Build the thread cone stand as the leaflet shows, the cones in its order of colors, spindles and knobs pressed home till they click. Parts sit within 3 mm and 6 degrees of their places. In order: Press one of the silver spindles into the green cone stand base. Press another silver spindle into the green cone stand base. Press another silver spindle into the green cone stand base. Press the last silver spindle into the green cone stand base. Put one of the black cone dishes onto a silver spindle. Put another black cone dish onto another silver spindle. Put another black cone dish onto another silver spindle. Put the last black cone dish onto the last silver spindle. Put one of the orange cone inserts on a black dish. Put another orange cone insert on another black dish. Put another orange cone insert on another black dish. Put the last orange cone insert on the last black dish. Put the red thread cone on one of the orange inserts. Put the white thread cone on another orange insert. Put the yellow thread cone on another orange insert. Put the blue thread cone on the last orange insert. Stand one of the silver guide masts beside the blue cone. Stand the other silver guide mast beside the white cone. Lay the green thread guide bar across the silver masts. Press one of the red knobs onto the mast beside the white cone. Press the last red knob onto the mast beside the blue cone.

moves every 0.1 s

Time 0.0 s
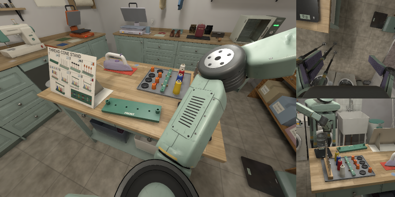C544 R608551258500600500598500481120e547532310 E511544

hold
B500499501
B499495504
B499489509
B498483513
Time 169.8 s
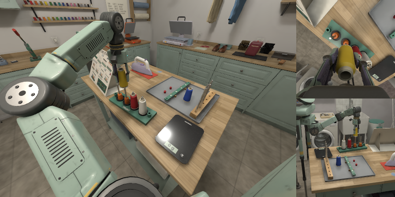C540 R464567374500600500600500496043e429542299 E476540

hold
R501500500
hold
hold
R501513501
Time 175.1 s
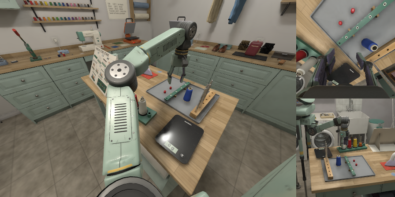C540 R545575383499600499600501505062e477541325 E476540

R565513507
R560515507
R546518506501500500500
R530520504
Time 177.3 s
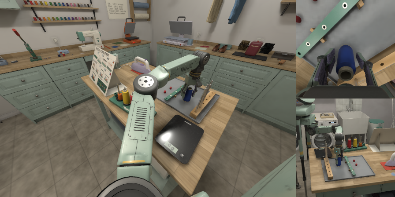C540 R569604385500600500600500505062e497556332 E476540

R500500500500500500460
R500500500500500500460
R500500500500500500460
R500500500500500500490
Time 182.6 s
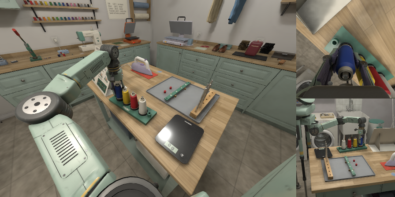C540 R451597385500600500600500505044e425555301 E476540

R500502500
R500503500
R500504500
R500504500
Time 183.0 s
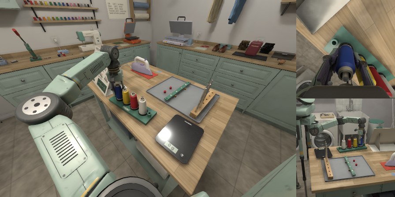C540 R451598385500600500600500505044e424555301 E476540

R500503500
R500503500
hold
hold
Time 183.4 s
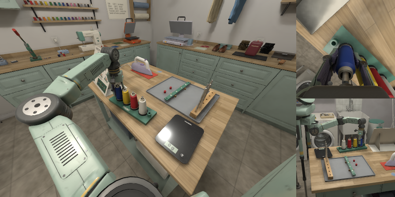C540 R451599385500600500600500505044e424556301 E476540

hold
R500500500500500500512
hold
hold
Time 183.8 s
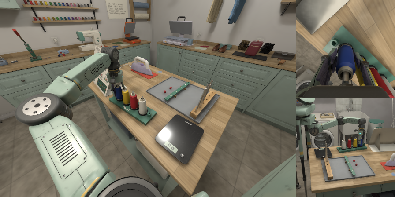C540 R451599385500600500600500505053e424556301 E476540

hold
hold
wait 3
R500483500
R500464500
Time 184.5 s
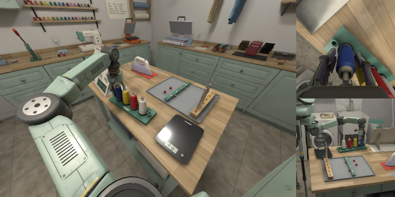C540 R451597385500600500600500506056e424555301 E476540

R501445500
R502437499
R510435495500499500500
R520440489500497500500
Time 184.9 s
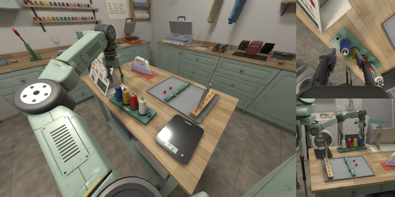C540 R451576385500600500600500506056e431544302 E476540

R537457480500495500500
R550476473499493500500
R558494469499492501500
R560503469499491500500
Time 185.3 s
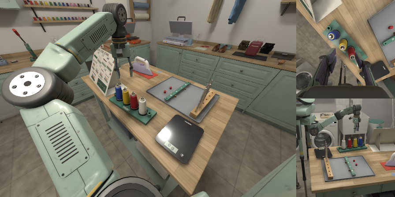C540 R471561375500600500599500515056e434536300 E476540

R560507468500491499500e502490494
R562509467500491499500e505491498
R562509466499491499500e507501509
R563508466499491499500e512502514
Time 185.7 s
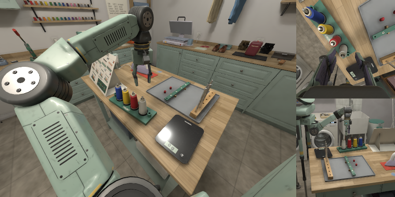C540 R496564361499600501596500527056e436533300 E476540

R561509468499491499500e515506519
R561509467499491499500e520503520
R563509468499491499500e526506526
R564509470500492499500e532503525
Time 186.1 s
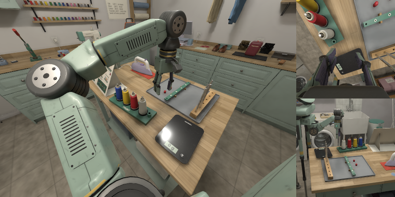C540 R521567347499600500592500540056e445534308 E476540

R564510474500493499500e537503526
R564512477500494499500e543505527
R566513480e549505526
R568514484e556512528
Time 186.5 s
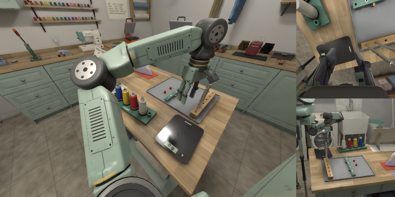C540 R547571337500600500588500547056e463535318 E476540

R567512491e560512524
R568512499
R562506517
R552499532
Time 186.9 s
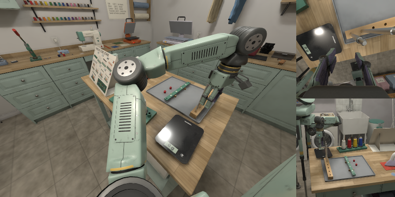C540 R574575337499600500588501547056e488539325 E476540

R537495538500500499500
R522495534
R509496521
hold
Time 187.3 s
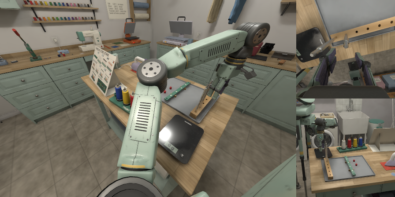C540 R585573349500600499588501547056e503540325 E476540

R499500503
hold
hold
hold
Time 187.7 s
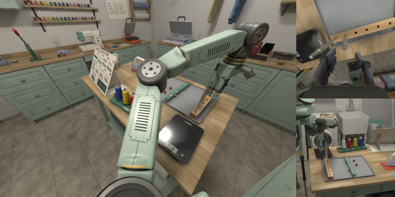C540 R585573350500600500588500547056e503540325 E476540

R499500500500500500476
hold
hold
hold
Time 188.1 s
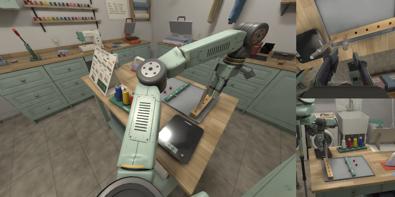C540 R585573350500600500588500547038e503540325 E476540

hold
hold
hold
hold
R494506510
